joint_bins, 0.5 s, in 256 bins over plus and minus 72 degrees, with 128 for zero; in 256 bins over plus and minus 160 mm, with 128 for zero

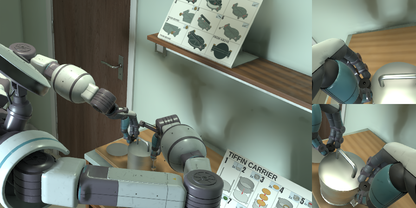R joints 113 46 -93 112 75 -48 42, 689 -15 992, -15 20 -97, 83 56 -1, 18, tips 21 43 152, 34 80 154, 9 82 154. L joints 120 52 -103 126 47 -77 112, 681 141 992, 10 -23 -97, -90 -43 1, 19, tips 22 -39 153, 34 -79 154, 9 -78 154. Torso joints 456. Base. Camera -379 -1217 2075, 58 66 -47, 77 -63 7

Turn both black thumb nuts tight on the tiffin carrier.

124 121 131 142 83 84 217 4 128 128 128 128 128 127 128 127 128 134 138 121 114 168 181 34 2 129 118 125 127 134 127 127 133 127 128 128 128 128
